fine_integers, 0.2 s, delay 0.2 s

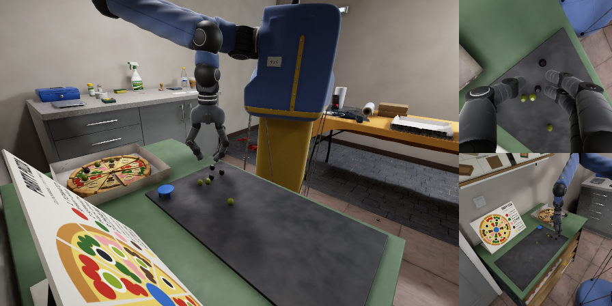R 582 -176 84, 1 0 -100, -46 89 -1, 33, tips 0 -29 177, 15 27 178, -15 27 178. Base. Camera 1193 135 394, -85 -32 -41, -36 93 2
58173,-17634,8387,-7477,30434,-108,3331,0,-2853,17658,1517,2712,17833,-1517,2744,17811,0,0,0

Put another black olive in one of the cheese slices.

57207,-13293,5703,-7020,30552,31,3345,0,-2834,17610,1517,2720,17827,-1517,2753,17805,0,5,1
